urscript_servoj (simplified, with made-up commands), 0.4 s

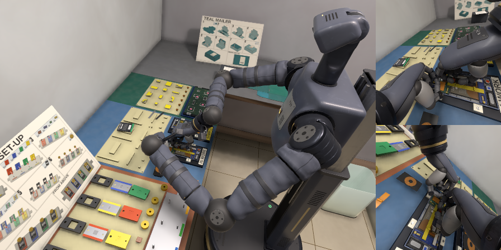R joints 66 11 -87 105 28 -94 87, 478 64 23, 2 0 -100, 100 5 2, 2, tips 17 34 107, 18 59 108, 7 44 74, -10 40 66, -22 39 60. L joints 40 30 -38 86 83 -74 -16, 522 82 15, -34 -30 -89, -58 81 -5, 0, tips 17 -41 104, 20 -50 106, 7 -44 66, -10 -42 59, -22 -41 53. Torso joints 642. Base. Camera 330 800 790, 13 -75 -65, -96 -25 10
right: servoj([1.1432, 0.1866, -1.5196, 1.8391, 0.4891, -1.6365, 1.5245])
right: rq_move(250)
right: set_thumb([0.017, 0.034, 0.107])
right: set_index([0.018, 0.059, 0.108])
right: set_middle([0.007, 0.044, 0.074])
right: set_ring([-0.010, 0.040, 0.066])
right: set_little([-0.022, 0.039, 0.060])
left: servoj([0.6951, 0.5207, -0.6643, 1.5087, 1.4488, -1.2887, -0.2759])
left: rq_move(255)
left: set_thumb([0.017, -0.041, 0.104])
left: set_index([0.020, -0.050, 0.106])
left: set_middle([0.007, -0.044, 0.066])
left: set_ring([-0.010, -0.042, 0.059])
left: set_little([-0.022, -0.041, 0.053])
set_torso([0.642])
set_base([0.000, 0.000, 0.0000])

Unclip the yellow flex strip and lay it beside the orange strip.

right: servoj([1.1397, 0.1911, -1.5174, 1.8233, 0.4943, -1.6121, 1.5083])
right: set_middle([0.006, 0.044, 0.074])
left: servoj([0.6688, 0.5296, -0.6602, 1.5278, 1.4212, -1.2509, -0.2385])
left: set_thumb([0.017, -0.042, 0.103])
left: set_index([0.021, -0.049, 0.105])
left: set_middle([0.007, -0.045, 0.061])
left: set_ring([-0.010, -0.044, 0.055])
left: set_little([-0.022, -0.043, 0.050])
set_base([0.000, 0.000, 0.0001])
